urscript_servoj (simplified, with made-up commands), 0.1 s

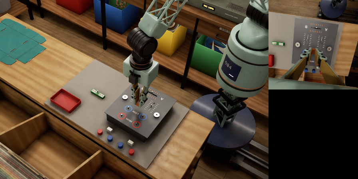R joints -5 39 103 -1 40 -20, 789 64 134, -3 -1 -100, -43 90 0, 14. Torso joints 166. Base. Camera 1253 761 1154, -35 -56 -75, -87 49 4
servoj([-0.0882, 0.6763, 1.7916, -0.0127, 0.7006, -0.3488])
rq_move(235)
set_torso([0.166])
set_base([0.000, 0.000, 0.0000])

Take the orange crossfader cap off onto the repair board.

servoj([-0.1094, 0.7283, 1.6730, -0.0047, 0.7447, -0.3346])
rq_move(255)
set_base([0.000, 0.000, 0.0002])
